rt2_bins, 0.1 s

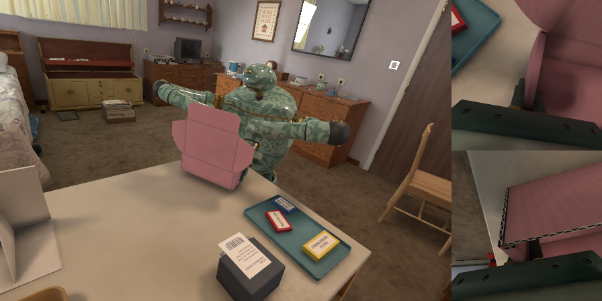R 547 -135 41, 49 0 -87, 1 100 0, 9. L 549 95 40, 49 1 -87, 0 -100 -1, 9. Base. Camera 1308 347 550, -82 -36 -45, -45 88 13

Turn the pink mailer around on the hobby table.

0 128 128 128 128 128 128 238 128 128 128 128 128 128 238 133 145 120
